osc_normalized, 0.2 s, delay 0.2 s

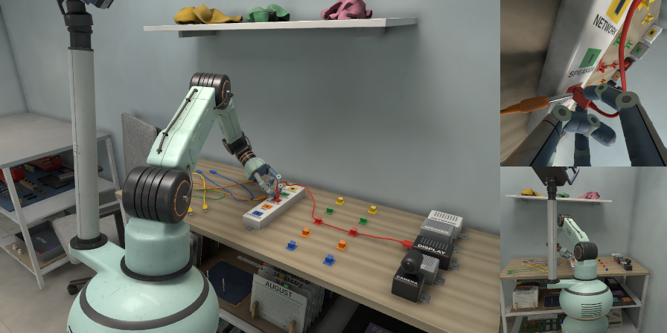R 469 23 62, -15 -82 -56, -6 -55 83, 24, tips 0 28 102, 15 0 144, -16 5 146. Base. Camera -478 -604 622, 73 57 -37, 60 -80 -3

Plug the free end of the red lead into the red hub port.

[-0.013, 0.001, -0.003, 0.004, -0.181, 0.000, 0.88, 0.000, 0.000, 0.000, 0.000, 0.000, 0.000, 0.000, 0.000, 0.000, 0.000, 0.000, 0.000]
